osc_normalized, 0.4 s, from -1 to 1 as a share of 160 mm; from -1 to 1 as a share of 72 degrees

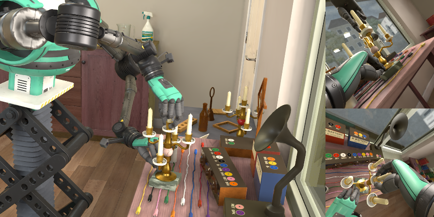R 474 -108 274, 0 0 -100, 86 -51 0, 16, tips 16 30 124, 24 62 125, 6 61 125, -10 40 66, -21 39 60. L 449 -75 102, 63 -44 -64, -52 37 -77, 0, tips 16 -46 122, 25 -51 126, 6 -48 125, -10 -42 60, -22 -40 55. Base. Camera 646 -1237 703, -16 93 -32, 98 19 6

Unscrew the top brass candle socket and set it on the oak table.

[0.002, -0.008, 0.003, 0.001, 0.005, 0.610, 1.00, 0.001, 0.050, -0.017, -0.004, -0.031, -0.009, 0.000, -0.021, -0.007, 0.001, -0.002, -0.028, 0.004, 0.007, -0.028, 0.000, 0.000, 0.000, 0.000, 0.000, 0.000, 1.00, 0.000, 0.000, 0.000, 0.000, 0.000, 0.000, 0.000, 0.000, 0.000, 0.000, 0.000, 0.000, 0.000, 0.000, 0.000, 0.000, 0.000, 0.000]
